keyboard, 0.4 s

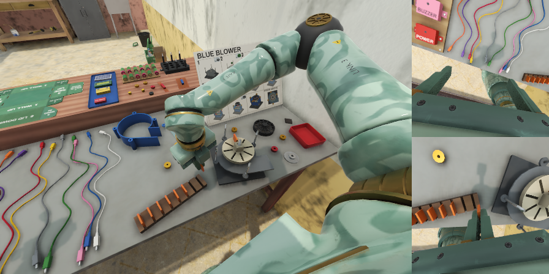R -19 412 270, 11 99 9, 76 -14 63, 4. L -488 232 60, 0 100 0, 86 0 52, 110. Base. Head -31 47. Camera 524, 0 73 68, 100 0 0

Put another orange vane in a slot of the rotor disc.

R> d54 r54 w58 k5 q9 j1 x4
